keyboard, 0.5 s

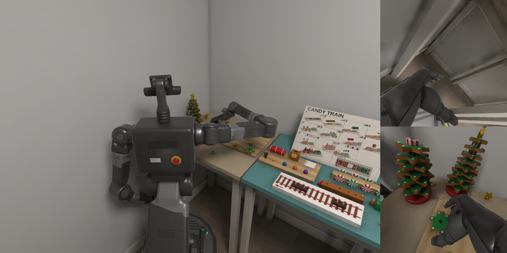R 124 761 1274, -27 91 -30, -74 0 67, 55, tips 15 -2 125, 15 94 125, 7 43 74, -10 41 66, -21 39 59. L -143 1177 1066, 94 23 -25, -16 -33 -93, 96, tips 15 12 123, 21 -106 124, 4 -106 125, -13 -107 122, -28 -104 102. Base. Camera 1670, -3 49 87, 100 6 0

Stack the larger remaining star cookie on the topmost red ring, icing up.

R> f19 w1 x30 thumb 0 15 0 index 0 -19 0
